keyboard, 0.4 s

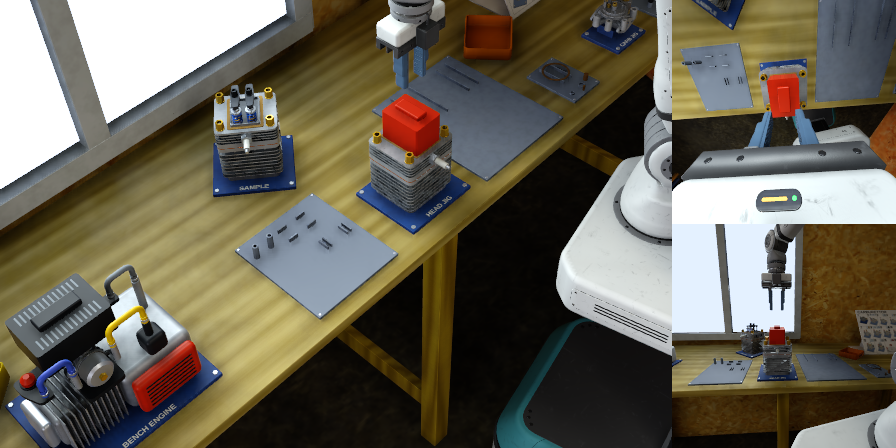R 64 978 1211, 0 100 -1, 71 1 70, 32. Base. Camera 1247, -4 74 67, 100 6 0

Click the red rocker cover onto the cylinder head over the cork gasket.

esc
